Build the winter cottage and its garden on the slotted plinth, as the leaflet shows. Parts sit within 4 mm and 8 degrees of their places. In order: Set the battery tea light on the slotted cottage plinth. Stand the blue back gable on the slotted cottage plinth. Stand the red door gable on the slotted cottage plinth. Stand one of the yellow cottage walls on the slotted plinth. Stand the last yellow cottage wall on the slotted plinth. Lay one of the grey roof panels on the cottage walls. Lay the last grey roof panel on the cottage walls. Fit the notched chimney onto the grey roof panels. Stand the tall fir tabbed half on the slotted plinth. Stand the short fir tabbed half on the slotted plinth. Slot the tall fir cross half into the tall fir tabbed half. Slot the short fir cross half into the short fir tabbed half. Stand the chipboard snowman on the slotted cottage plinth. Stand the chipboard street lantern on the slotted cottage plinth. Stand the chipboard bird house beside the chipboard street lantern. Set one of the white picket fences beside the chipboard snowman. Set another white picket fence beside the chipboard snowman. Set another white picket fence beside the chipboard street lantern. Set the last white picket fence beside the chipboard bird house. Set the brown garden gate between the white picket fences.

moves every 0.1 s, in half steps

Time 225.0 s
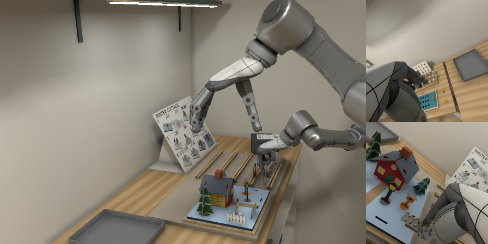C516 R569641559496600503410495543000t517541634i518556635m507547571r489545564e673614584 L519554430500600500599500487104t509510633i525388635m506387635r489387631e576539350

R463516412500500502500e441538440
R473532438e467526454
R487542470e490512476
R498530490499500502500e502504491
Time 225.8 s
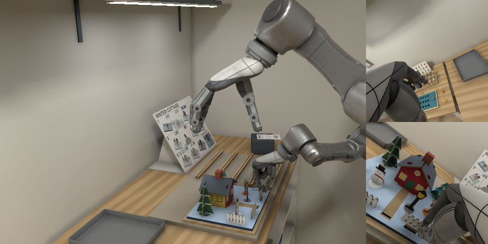C516 R564649547495600503410494543000t517541634i518556635m507547571r489545564e666619574 L519554430500600500599500487104t509510633i525388635m506387635r489387631e576539350

hold
R500502502
R501506504498498499500
R503506503
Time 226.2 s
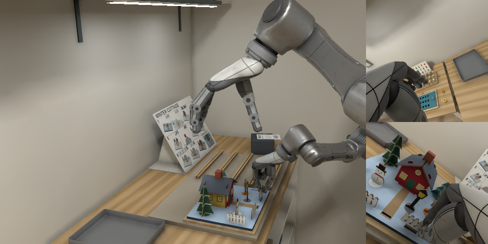C516 R563650548496600502410495543000t517541634i518556635m507547571r489545564e666619574 L519554430500600500599500487104t509510633i525388635m506387635r489387631e576539350

R502504501
R502504500
R502504500
R502506501
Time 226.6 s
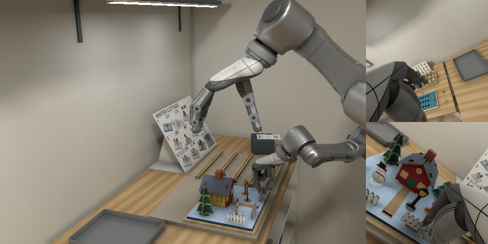C516 R563651548496600502410495543000t517541634i518556635m507547571r489545564e667619574 L519554430500600500599500487104t509510633i525388635m506387635r489387631e576539350

R502506501
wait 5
R502498501
hold
hold
hold
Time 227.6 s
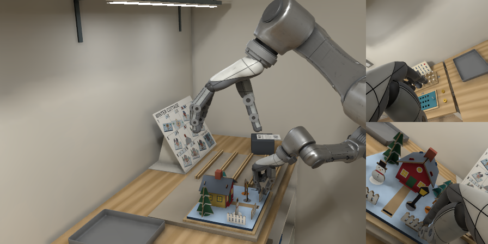C516 R564651548496600502410495543000t517541634i518556635m507547571r489545564e667619574 L519554430500600500599500487104t509510633i525388635m506387635r489387631e576539350

R500504502t500504499i501495499m500500501
R500506502502500500500t500504499
R502504500t500503499i501496498m500500502r500499501
Rt500503499i501497499m500500501
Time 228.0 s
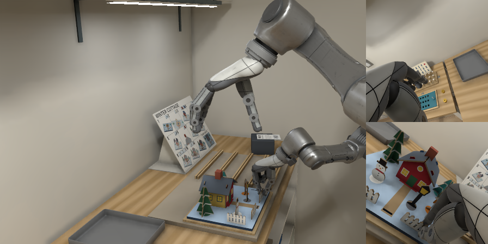C516 R563652548496600503410495543000t517541634i518556636m507547572r490545564e667619574 L519554430500600500599500487104t509510633i525388635m506387635r489387631e576539350

Rt500501500i500499500m500500499r500500501
Rt500499500i500501500m500500499r500501499
hold
Ri500501500
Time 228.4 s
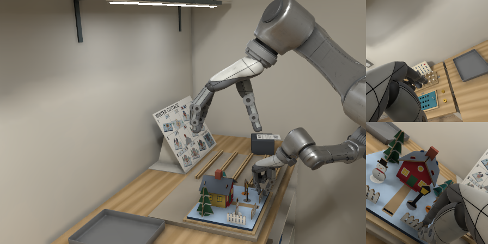C516 R564652548496600503410495543000t517539634i518557636m507547572r489546564e667619574 L519554430500600500599500487104t509510633i525388635m506387635r489387631e576539350

Rt500499500i500501500
Rt499497500i499503500
Rt499494500i499508500m500500502r500499502
Rm500501504r500498505
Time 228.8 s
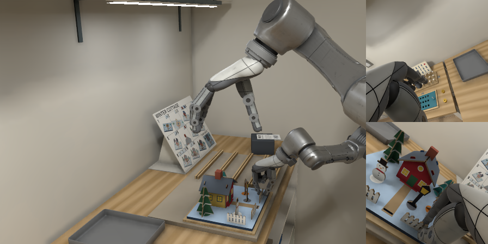C516 R564652548496600503410495543002t516536634i518561636m507547573r490545564e667619574 L519554430500600500599500487104t509510633i525388635m506387635r489387631e576539350

Rt500498500i499505500m500501504r500499505
Rt500501500m500500502r500499505
Rm500500502
Rm500500502
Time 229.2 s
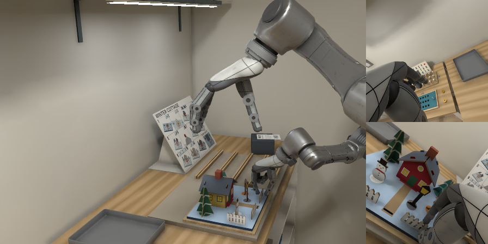C516 R564652548496600503410495543006t516535634i517566636m507548576r490544570e667619574 L519554430500600500599500487104t509510633i525388635m506387635r489387631e576539350

Rm500500502
Rm500500502
hold
Rm500499501
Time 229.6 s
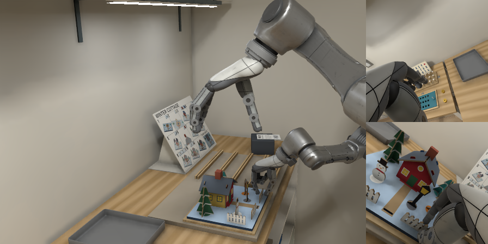C516 R564652548496600503410495543006t516535634i517566636m507548579r490543571e667619574 L519554430500600500599500487104t509510633i525388635m506387635r489387631e576539350

R502492501m500499501r500500501
R502476501
R506462507
R516458525504500499500
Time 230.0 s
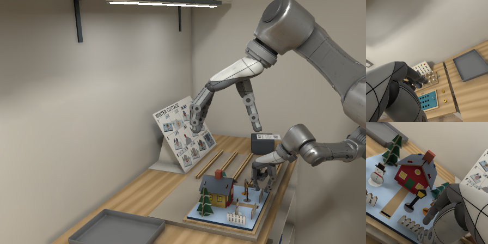C516 R564648549496600503410495543005t516535634i517566636m507547580r490543572e666619575 L519554430500600500599500487104t509510633i525388635m506387635r489387631e576539350

R528464551507500496500e513480540
R538476575509500494500e529468555
R544486592509500494500e541462560
R545492598511500493500e548458559
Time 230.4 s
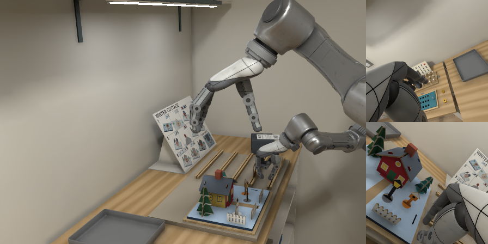C516 R571643563499600508409496542005t516535634i517566636m507547580r490543572e673613585 L519554430500600500599500487104t509510633i525388635m506387635r489387631e576539350

R545494596513500493500e548456557
R545496596513500493500
R545498596511500493500
R545498596511500493500
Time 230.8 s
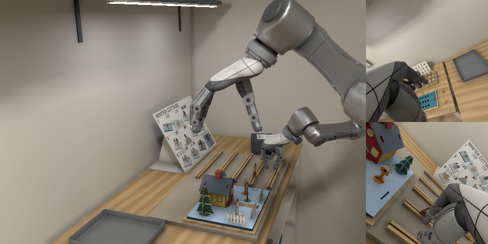C516 R580642584504599516409497542005t516535634i517566636m507547580r490543572e684603596 L519554430500600500599500487104t509510633i525388635m506387635r489387631e576539350

R545498596513498493500
R545500596513500493500e542442541
R545500596513500493500
R545502596511500493500
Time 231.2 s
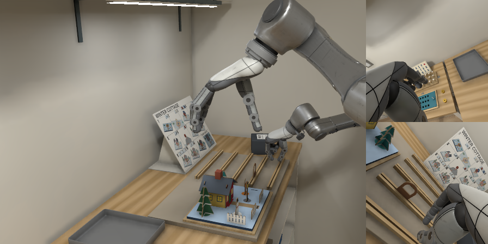C516 R590642605509596525409498541005t516535634i517566636m507547580r490543572e694591604 L519554430500600500599500487104t509510633i525388635m506387635r489387631e576539350

R544504594511500493500
R544506594513500493500
R543510589511500493500
R534518568509500496500e519472510
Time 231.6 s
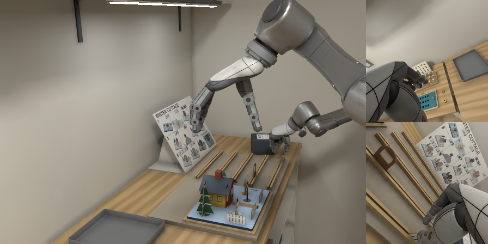C516 R599644626514594532409500541005t516535634i517566636m507547580r490543572e702581608 L519554430500600500599500487104t509510633i525388635m506387635r489387631e576539350

R523522546508500498500e509488504
R511514522504500499500e502500500
hold
hold
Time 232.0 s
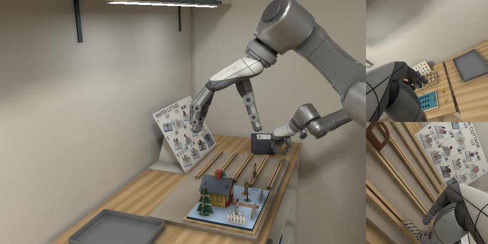C516 R602647632515593534409500540005t516535634i517566636m507547580r490543572e703579609 L519554431500600500599500487104t509510633i525388635m506387635r489387631e576539350

hold
hold
R501498498
R501498496
hold
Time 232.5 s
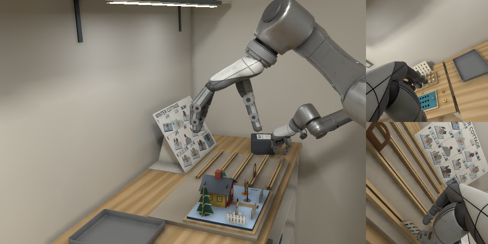C516 R602647632515593534409500540005t516535634i517566636m507547580r490543572e703579609 L519554431500600500599500487104t509510633i525388635m506387635r489387631e576539350

hold
hold
R503510503
R506524509t500502500i500497500
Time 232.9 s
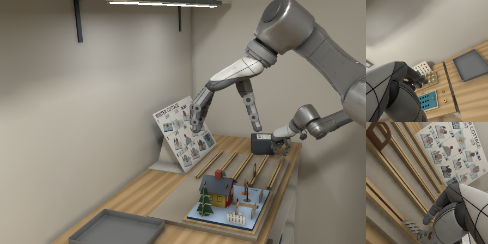C516 R602649632515593534409500540005t516535634i517566636m507547580r490543572e703580608 L519554430500600500599500487104t509510633i525388635m506387635r489387631e576539350

R507532513t501505500i501494500
R509530510i501494500
R505516505t501504500i501494500
Rt501504500i501494499
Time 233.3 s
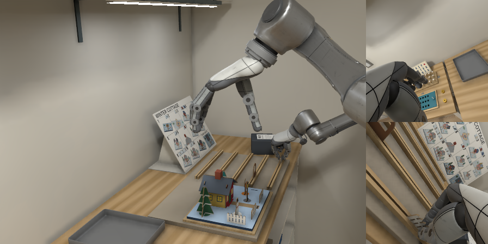C516 R603654634515593534409500540000t517541634i518559636m507547580r490543572e703582607 L519554431500600500599500487104t509510633i525388635m506387635r489387631e576539350

R502498500t500504500
Rt500501499i500497499
Rt501505498i501493498m500500498r500500498
Rm500500496r500500497
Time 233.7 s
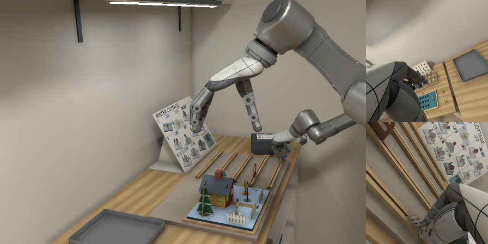C516 R603654634515593535409500540000t517541634i518557636m507547579r490543570e704582607 L519554430500600500599500487104t509510633i525388635m506387635r489387631e576539350

R501496498i501494498r500500497
R501478496500498500500m500500497r500500497
R498460490500494500500m500500497r500500497
R487460470498482500500m500500497r500500497
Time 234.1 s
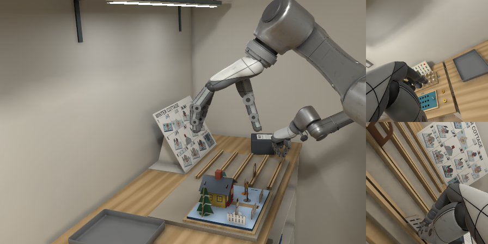C516 R602649633514593535407500537000t517541634i518556636m507547574r490543566e704580608 L519554431500600500599500487104t509510633i525388635m506387635r489387631e576539350

R472468451499468502500
R465478438500462502500m500501498r500501498
R464484434500460502500e481476523
R464486434499460502500e477476524
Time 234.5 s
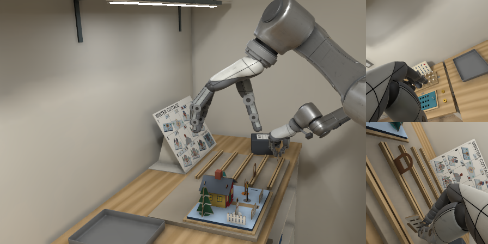C516 R594645620503593537401499510000t517541634i518556636m507548572r490544564e702575612 L519554430500600500599500487104t509510633i525388635m506387635r489387631e576539350

R464488434498460500500
R464490434498460500500
R464492434499460502500
R464492434499460502500
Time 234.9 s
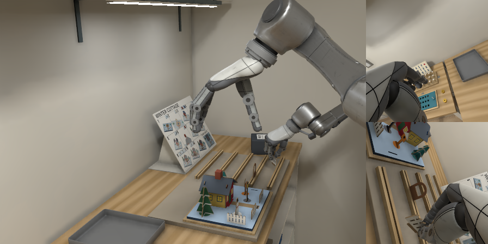C516 R586643606491593536402498481000t517541634i518556636m507548572r490544564e696571616 L519554430500600500599500487104t509510633i525388635m506387635r489387631e576539350

R463492437499460502500
R463492437497460503500
R463492437497460503500
R463492437498460500500
